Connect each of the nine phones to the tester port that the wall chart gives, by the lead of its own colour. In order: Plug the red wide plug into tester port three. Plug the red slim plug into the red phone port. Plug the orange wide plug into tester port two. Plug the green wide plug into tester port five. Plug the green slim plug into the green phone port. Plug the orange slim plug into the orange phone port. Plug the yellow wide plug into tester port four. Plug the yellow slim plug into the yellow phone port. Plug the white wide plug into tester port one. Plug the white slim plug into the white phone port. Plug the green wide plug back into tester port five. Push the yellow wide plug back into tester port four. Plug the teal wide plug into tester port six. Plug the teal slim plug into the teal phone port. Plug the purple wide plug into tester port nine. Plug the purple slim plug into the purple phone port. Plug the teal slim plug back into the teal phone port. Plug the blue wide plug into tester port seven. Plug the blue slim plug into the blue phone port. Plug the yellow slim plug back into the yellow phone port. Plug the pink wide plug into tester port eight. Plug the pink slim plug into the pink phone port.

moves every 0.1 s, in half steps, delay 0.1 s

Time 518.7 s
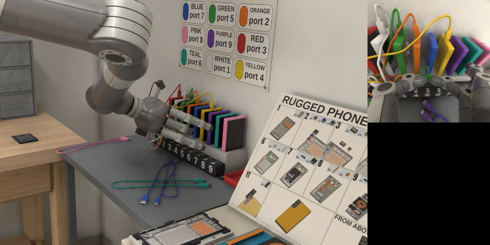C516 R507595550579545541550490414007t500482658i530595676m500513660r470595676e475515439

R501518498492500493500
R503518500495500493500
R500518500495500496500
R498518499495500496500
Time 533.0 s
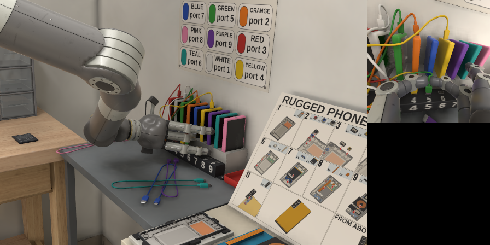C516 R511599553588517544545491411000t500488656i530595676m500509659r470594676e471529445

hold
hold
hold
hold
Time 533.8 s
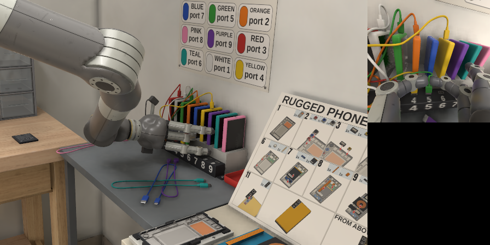C516 R511599553588517544545491411000t500488656i530595676m500509659r470594676e471529445

hold
hold
hold
hold
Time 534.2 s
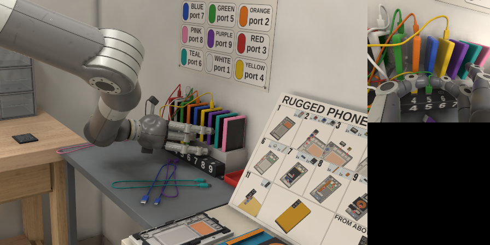C516 R511599553588517544545491411000t500488656i530595676m500509659r470594676e471529445

hold
hold
hold
hold
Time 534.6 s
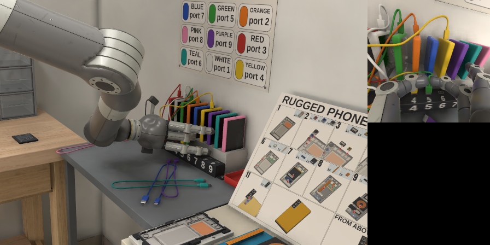C516 R511599553588517544545491411000t500488656i530595676m500509659r470594676e471529445

hold
R503500503500498500500
R505500504500494500500
R505502504500492500500
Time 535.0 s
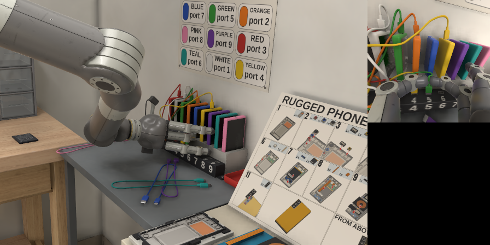C516 R511598553588517544546491412000t500488656i530595676m500509659r470594676e471529445

R506502502500492500500
R506504502
hold
R506506502
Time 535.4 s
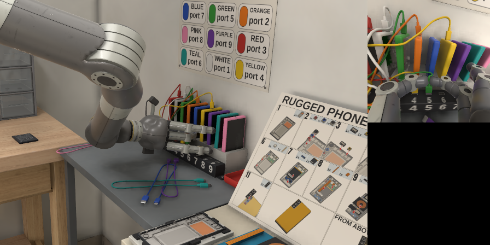C516 R511598553586516548550491414000t500488656i530597675m500509659r470594676e472527445

R506508502
R506510502
R506510502
R506510502
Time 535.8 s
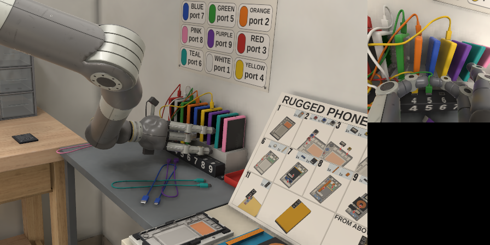C516 R511599553587516547549490413000t500488656i530598674m500509659r470594676e471528445

hold
hold
hold
hold
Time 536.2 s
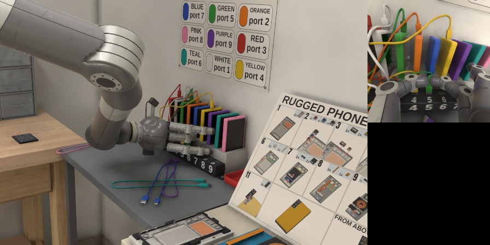C516 R511599553587516548549490414000t500488656i530598674m500509659r470594676e471528445

hold
hold
hold
hold
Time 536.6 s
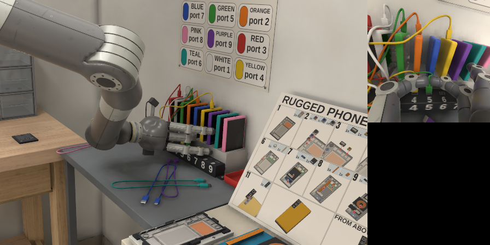C516 R511599553586516548549490414000t500488656i530598674m500509659r470594676e471528445

hold
hold
hold
hold
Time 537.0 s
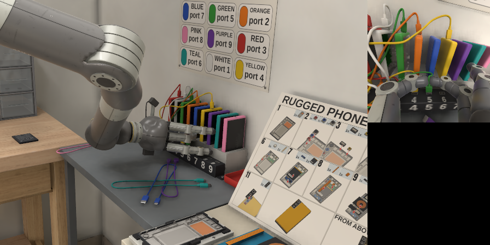C516 R511599553586516548549490414000t500488656i530598674m500509659r470594676e471528445

hold
hold
hold
hold
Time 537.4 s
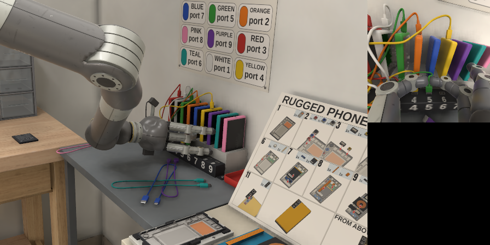C516 R511599553586516548549490414000t500488656i530598674m500509659r470594676e471528445

hold
hold
hold
hold
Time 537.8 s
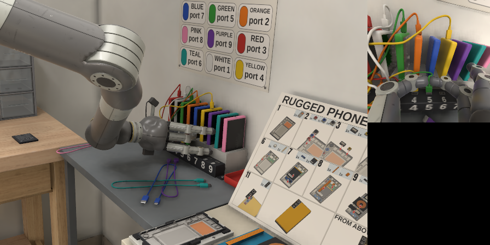C516 R511599553586516548550491414000t500488656i530598674m500509659r470594676e471528445

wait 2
R507510501499500502500
R507512501
R507514501500502503500
hold
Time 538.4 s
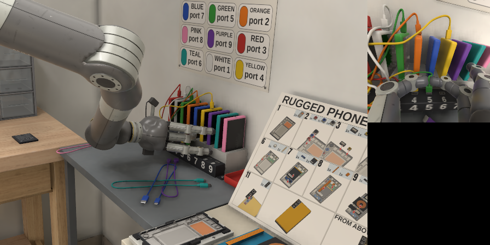C516 R511599553587516547549491413000t500488656i530597675m500509659r470594676e471528445

R507516498497502503500
R507516498497504500500
R507518498497504500500
hold
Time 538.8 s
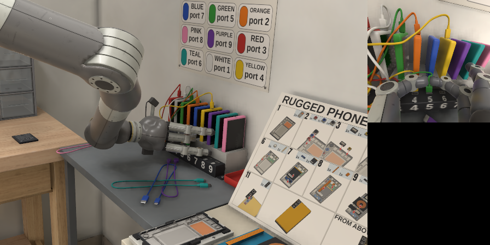C516 R511599553587516546548492412000t500488656i530595676m500509659r470594676e471529445

hold
R508516499496498499500
R510516498496494499500
R508516497496492499500
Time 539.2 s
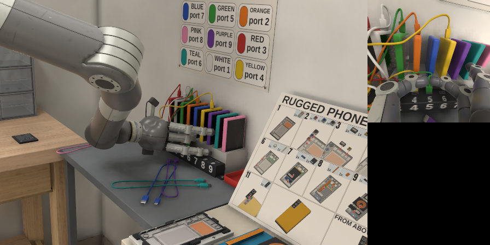C516 R511599553587517547549492413000t500488656i530596675m500509659r470594676e471529445

R510516498496492499500
R510514501496490499500
R511512499496488502500
R513510500496488502500
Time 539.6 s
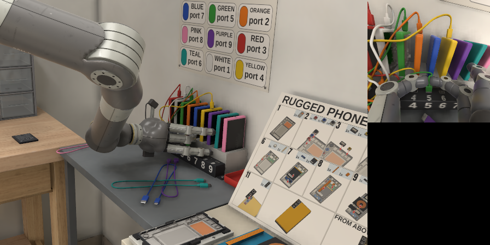C516 R510600553585516551553490416000t500488656i530599674m500509659r470594676e472527444

R516510500496486502500
hold
R517508502496490502500
hold
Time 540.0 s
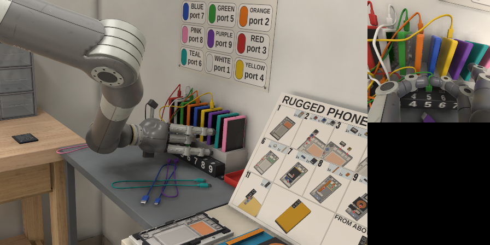C516 R510600553584516553554490417000t500488656i530600673m500509659r470595676e472525444

hold
hold
R519510503496492502500
R521510503
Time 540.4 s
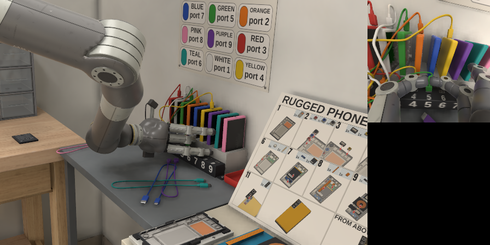C516 R510600553584516552554490417000t500488656i530600673m500509659r470595676e472525444

R521512503496494502500
R523512504496496502500
R521514503
hold
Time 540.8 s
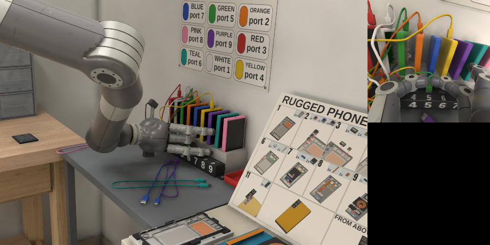C516 R510600553584516551553489416000t500488655i530599674m500509658r470594676e472526444

R521516503
hold
R521518503
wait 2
R514510502499500502500t500505499i500498501m500490495r500501500
R506506500500504500500t500501500i500505497m500496498r500508496
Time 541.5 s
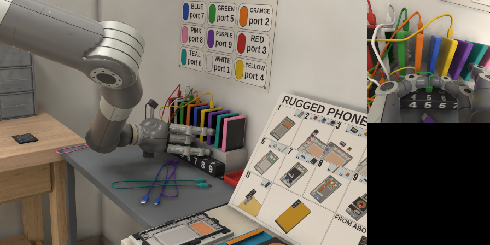C516 R510600553585516551553489416000t500489655i530599674m500509658r470594676e472526444

R506504500t500498502i500514492m500502501r500520489
Rt500496503i500518489m500504502r500524486
R504506498i500517489m500504502r500521486
R501506498t500496503m500504502r500512490
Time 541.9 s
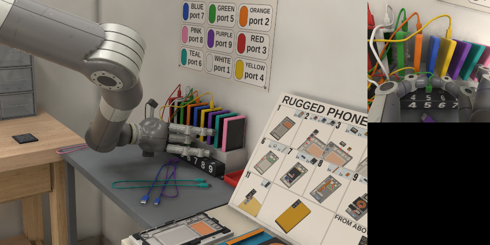C516 R510600552585516550552490415001t500487656i530613666m500511659r470617664e472527444

R500506497t500496503i500508494m500503501
R498508496t500496503i500506495m500501500r500503497
Rt500496502m500499499r500503497
R497506497r500503497
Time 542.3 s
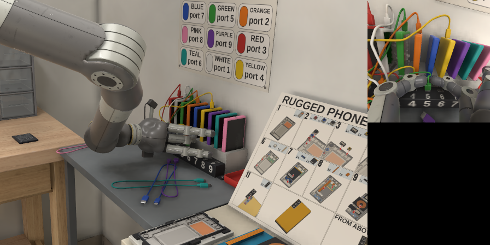C516 R510600552585515550552489415006t500484658i530623658m500514661r470621661e472527443

Rr500503497
Rt500499501r500503497
Rt500501500r500503497
hold
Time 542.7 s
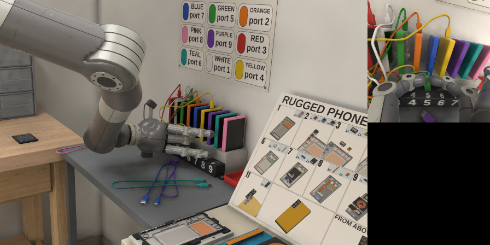C516 R510600552585515550552489415008t500482659i530625657m500513660r470619662e472527443

R500506500r500503497
R500508500t500502500r500507494
R501510498
R504510498500498500500t500502499r500508493
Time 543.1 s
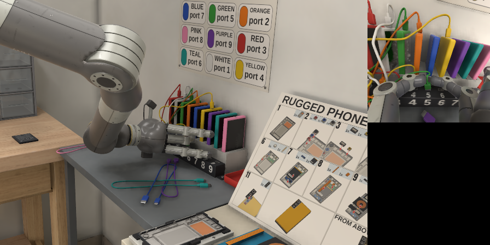C516 R510600552585515550552489415007t500483659i530625657m500513660r470620661e472528443

R507510498500496500500t500502499r500503497
R508510497497494500500
R511512496497494500500
R511512496499494502500t500502499
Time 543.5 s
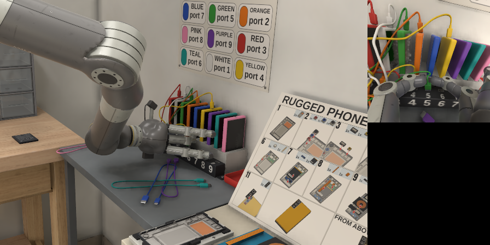C516 R510600552583515553555489417006t500484658i530625657m500513660r470625657e472526443

R511512496499496502500
Rt500503500
R508514497498500499500
R508514497t500501500i500499501m500498499r500499501
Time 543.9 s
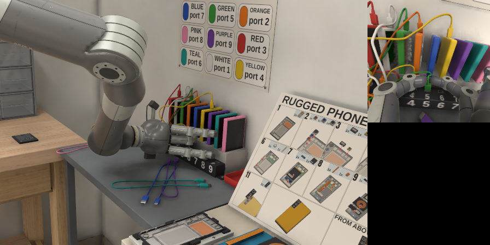C516 R511600552582515556557490419006t500484657i530625657m500513660r470625657e473524443

Rt500502499i500495505m500495498r500494505
Rt500503499i500493506m500494497r500493506
R510516498i500493506r500492506
R511516499i500492506r500492506
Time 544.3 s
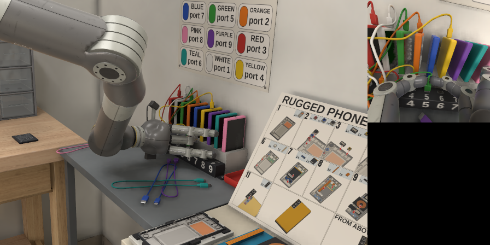C516 R511600552582515556558489419004t500485657i530619662m500512659r470619661e473524443

R513518498t500502500i500492506r500492506
R514520499i500492506m500496499r500492505
R514524499i500492505m500497499r500492505
R514526499i500493505r500492505
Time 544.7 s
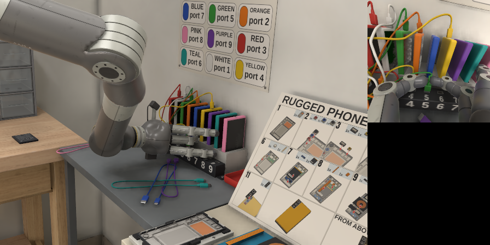C516 R511600552581515556558489419003t500485656i530614666m500512659r470609668e473523443

R513528500i500494504r500493504
R513530500i500493504
Ri500496503r500496502
Ri500495503r500498501
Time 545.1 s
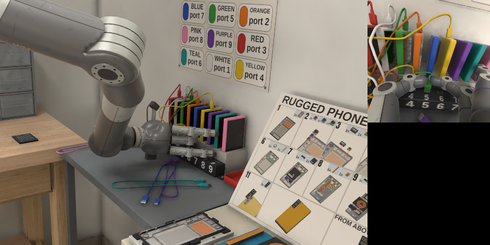C516 R511600552582514556557490419004t500485656i530612667m500512659r470605671e473524443

Ri500494504
Ri500496502
R511528499i500495503
R507514498499506502500i500494504r500497502
R503502500500512500500i500492505
R502500501
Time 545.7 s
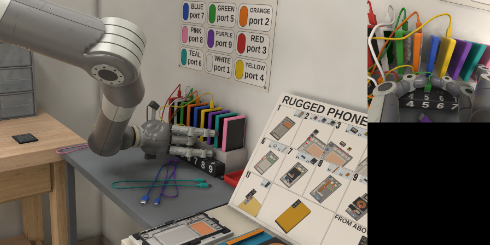C516 R511600552583515554556490417004t500485656i530610668m500512659r470604672e473525443

R503500500500504497500
R500502497m500498499r500502499
R493504496i500502499m500499500r500505497
R488504495t500500501i500505497r500507495
